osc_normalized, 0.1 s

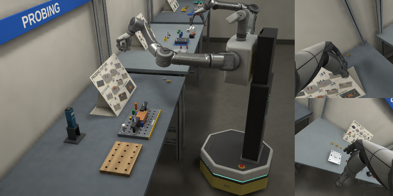R 509 -444 297, 0 0 -100, 100 0 0, 104, tips 9 -10 133, 25 112 135, 7 113 135, -11 113 131. L 815 272 268, 1 0 -100, -97 -25 -1, 5, tips 17 -37 122, 19 -67 123, 7 -48 72, -11 -45 63. Base. Camera -311 1986 1000, 43 -76 -48, -89 -46 -5

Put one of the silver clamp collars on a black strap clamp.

[0.000, 0.000, 0.000, 0.000, 0.000, 0.000, -1.00, 0.000, 0.000, 0.000, 0.000, 0.000, 0.000, 0.000, 0.000, 0.000, 0.000, 0.000, 0.000, -0.087, 0.127, 0.028, 0.000, 0.000, 0.000, 1.00, 0.000, 0.000, 0.000, 0.000, 0.000, 0.000, 0.000, -0.003, -0.007, 0.000, 0.000, 0.000, 0.000, 0.000, 0.000]
